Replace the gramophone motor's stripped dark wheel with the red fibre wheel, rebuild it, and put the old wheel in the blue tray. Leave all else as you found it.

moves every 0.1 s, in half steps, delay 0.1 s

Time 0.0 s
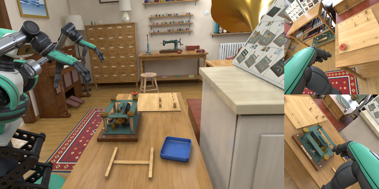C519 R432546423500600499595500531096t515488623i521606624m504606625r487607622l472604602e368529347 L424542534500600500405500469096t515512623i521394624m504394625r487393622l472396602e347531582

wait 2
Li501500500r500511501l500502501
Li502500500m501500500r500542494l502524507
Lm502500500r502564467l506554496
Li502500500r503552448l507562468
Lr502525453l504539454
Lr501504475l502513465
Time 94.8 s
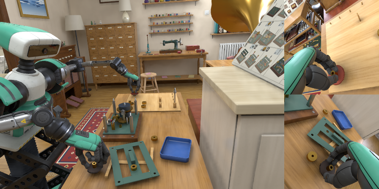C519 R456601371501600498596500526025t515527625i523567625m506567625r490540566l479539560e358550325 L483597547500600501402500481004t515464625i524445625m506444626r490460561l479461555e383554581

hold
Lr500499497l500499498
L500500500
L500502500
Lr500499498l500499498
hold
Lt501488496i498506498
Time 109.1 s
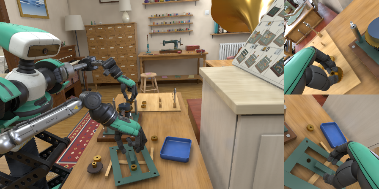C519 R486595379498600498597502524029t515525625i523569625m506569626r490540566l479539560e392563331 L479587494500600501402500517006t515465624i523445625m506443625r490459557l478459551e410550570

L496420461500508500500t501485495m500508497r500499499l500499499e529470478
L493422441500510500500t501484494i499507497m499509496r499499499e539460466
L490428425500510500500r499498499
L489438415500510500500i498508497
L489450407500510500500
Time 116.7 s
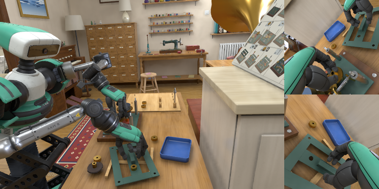C519 R486601379498600498597502525029t515525625i523569625m506569626r490540566l479539560e392564331 L472587432509600499409509541005t515465624i524446625m507443625r490457556l478458550e441542529

L499500504
L501500504
L503502503
L504502501
L506500498
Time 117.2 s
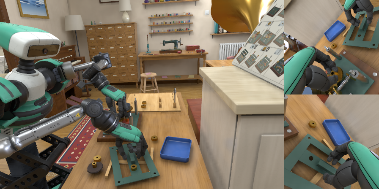C519 R486601379498600498597502525029t515525625i523569625m506569626r490540566l479539560e392564331 L473587433509600499409509541005t515465624i524446625m507443625r490457556l478458550e440543529

L503500495
L501500496
hold
L496500501
hold
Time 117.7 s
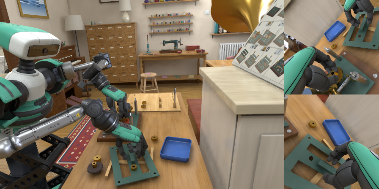C519 R486601379498600498597502525029t515525625i523569625m506569626r490540566l479539560e392564331 L473587432509600499409509541005t515465624i524446625m507443625r490457556l478458550e441543529

hold
hold
L498502501
L496500501
hold
L499502503t502486496i498506498m499512494
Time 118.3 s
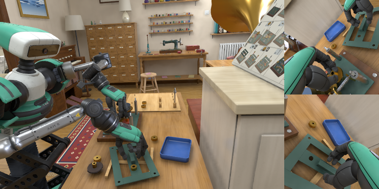C519 R486601379498600498597502525029t515525625i523569625m506569626r490540566l479539560e392564331 L472587432509600499409509541005t515465624i524446625m507443625r490457556l478458550e440543529

L501502504
L503500503
hold
L506502498
hold
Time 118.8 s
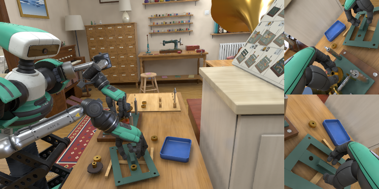C519 R486601379498600498597502525029t515525625i523569625m506569626r490540566l479539560e392564331 L473587433509600499409509541005t516465624i523446625m507444625r490457556l478458550e440543529

L501500496
L498500494
L496500495t500485495m499510494
L493502498
L492500502
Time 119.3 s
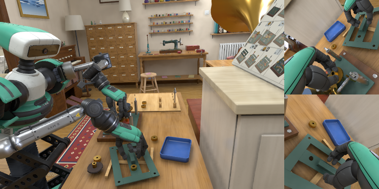C519 R486601379498600498597502525029t515525625i523569625m506569626r490540566l479539560e392564331 L473587432509600499409509541005t516465624i523446625m507444624r490457556l478458550e441543528

L496500506
L501502504
L504500501
hold
hold
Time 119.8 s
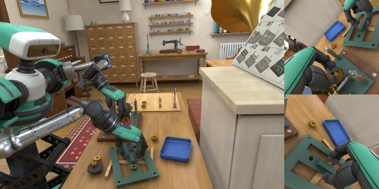C519 R486601379498600498597502525029t515525625i523569625m506569626r490540566l479539560e392564331 L472587432509600499409509541005t515465624i523446625m507444624r490457556l478458550e441543529

hold
L501500502
L503502503
L503500503
L504500501
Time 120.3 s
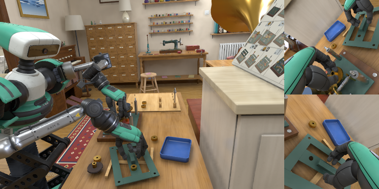C519 R486601379498600498597502525029t515525625i523569625m506569626r490540566l479539560e392564331 L473587433509600499409509541005t515465624i523446625m507444624r490457556l478458550e440543529

L503502497
L501502496
L498500494
L494500496
L493502498
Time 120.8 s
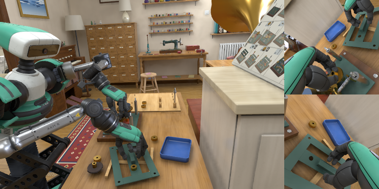C519 R486601379498600498597502525029t515525625i523569625m506569626r490540566l479539560e392564331 L473587432509600499409509541005t515465624i523446625m507443624r490457556l478458550e441543528

L492502502
L496500506
L498500507
L502502508
L506502504
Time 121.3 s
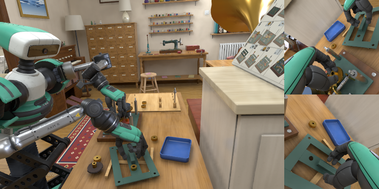C519 R486601379498600498597502525029t515525625i523569625m506569626r490540566l479539560e392564331 L472587433509600499409509541005t515465624i523446625m507443624r490457556l478458550e440543529

L505500503
L501498497
L498498494
hold
hold
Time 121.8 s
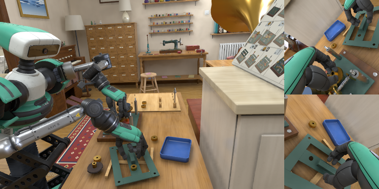C519 R486601379498600498597502525029t515525625i523569625m506569626r490540566l479539560e392564331 L472587433509600499409509541005t515465624i523446625m507443624r490457556l478458550e441543529

hold
hold
R500504500 L500502500
R498506501 L500506500
R498508501 L500508500
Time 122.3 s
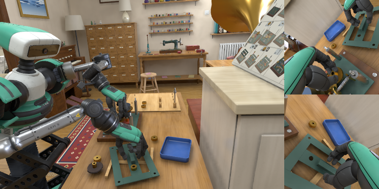C519 R486601379498600498597502525029t515525625i523569625m506569626r490540566l479539560e392565331 L473588433509600499409509541005t515465624i523446625m507443624r490457556l478458550e441544529

L500508500
R500502500 L498506501
L498504501
L500502500
hold
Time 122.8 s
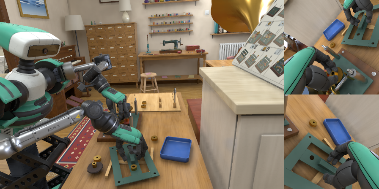C519 R486602379498600498597502525029t515525625i523569625m506569626r490540566l479539560e391565331 L473589433509600499409509541005t515465624i523446625m507443624r490457556l478458550e441545529

hold
Rt500503500i500499500m500497500 Lt501487496i499505498m499509495
Rt500506500i500496500m500494500 Lt500495498i500502499m499504498
Lt500501500i500499500m500499500
Rt500505499i500496500m500494499
Rt500505499i500496500m500494499 Lt500502500i500498500m501498500
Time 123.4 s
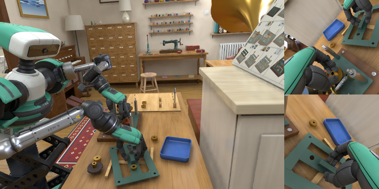C519 R486602379498600498597502525019t515530625i523566625m506563626r490540566l479539560e391565331 L473589433509600499409509541008t515466624i524445625m506442625r490457556l478458550e441545529

Rt500504500i500496500m500494500 Lt500502500i500498500m500498500
Ri500495500m501500500 Lt500504500i500495500m500495500
Rt500503500i500495500 Lt500508500i500490500m500491500r500501502l500501501
Rt500498500i500495500m500501499 Lt500509500m500493500r500502506l501502505
Rt500504499i500499499m499496499 Lt500505500r500502504l500502504
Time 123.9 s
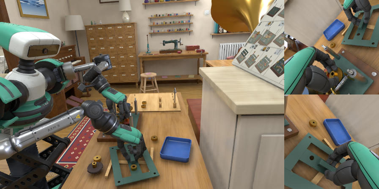C519 R486602379498600498597502525012t515534625i524560626m507561626r490540566l479539560e391565331 L473589433509600499409509541021t515472624i524438625m507435625r490457557l478459551e441545529

Rt501513495i499494497m499492497r500500498l500500498 Lt500501500r500502507l501501506
Rt502523491i498490495m499488495r500500497l501500497 Li500499500
Rt503525490i498488495m499487494 Lr500500505l501500504
Ri498488496r500500497l501501497 Lt501500500r500500502
Rr500500497
